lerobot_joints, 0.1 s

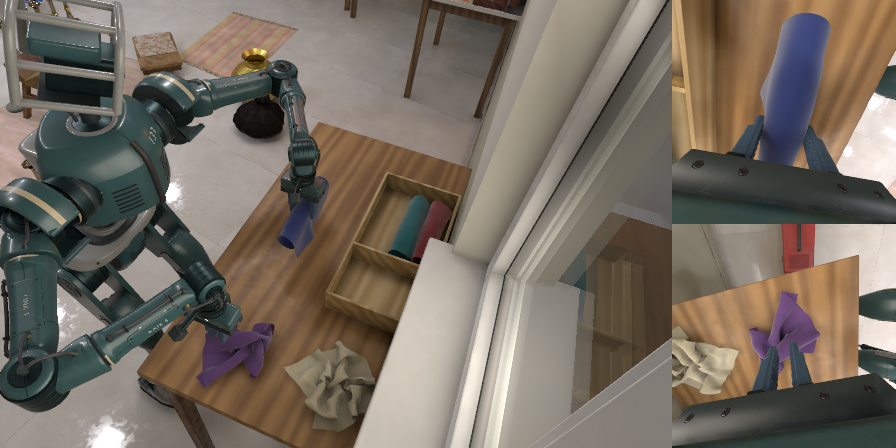R joints 81 50 -81 115 86 -95 -26, 410 -191 149, 0 0 -100, -100 0 0, 16. L joints 86 59 -91 116 85 -86 147, 409 244 121, 2 0 -100, -100 1 -2, 52. Torso joints 369. Base. Camera 780 -563 1102, -21 62 -76, 92 39 6
{"right_j1.pos": 81.4, "right_j2.pos": 49.7, "right_j3.pos": -81.1, "right_j4.pos": 114.9, "right_j5.pos": 86.0, "right_j6.pos": -94.5, "right_j7.pos": -25.6, "right_grip.pos": 15, "left_j1.pos": 85.6, "left_j2.pos": 59.0, "left_j3.pos": -91.4, "left_j4.pos": 116.0, "left_j5.pos": 84.9, "left_j6.pos": -86.0, "left_j7.pos": 146.5, "left_grip.pos": 47, "t1.pos": 369.1, "forward.pos": 0.0, "left.pos": 0.0, "turn_left.pos": 0.0}

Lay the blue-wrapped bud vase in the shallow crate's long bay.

{"right_j1.pos": 81.6, "right_j2.pos": 49.7, "right_j3.pos": -81.0, "right_j4.pos": 114.9, "right_j5.pos": 86.2, "right_j6.pos": -94.7, "right_j7.pos": -25.5, "right_grip.pos": 15, "left_j1.pos": 87.9, "left_j2.pos": 61.8, "left_j3.pos": -92.2, "left_j4.pos": 111.3, "left_j5.pos": 85.4, "left_j6.pos": -85.0, "left_j7.pos": 139.1, "left_grip.pos": 42, "t1.pos": 367.7, "forward.pos": 0.0, "left.pos": 0.1, "turn_left.pos": 0.0}
